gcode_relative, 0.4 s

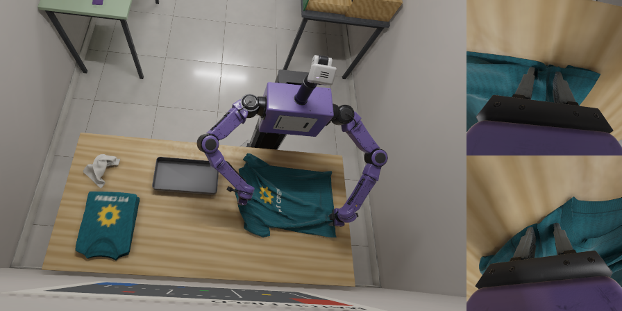R 458 -219 815, 0 0 -100, -99 11 0, 38. L 543 332 816, 1 0 -100, 100 -4 1, 39. Base. Camera 852 -409 2479, -38 7 -92, -5 99 10

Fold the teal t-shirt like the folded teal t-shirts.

T1 G91 G1 X0.0 Y0.0 Z0.0 A0.1 B0.2 C0.0 S32.6
T2 G91 G1 X-0.3 Y0.0 Z-0.9 A0.1 B-0.5 C0.0 S33.1
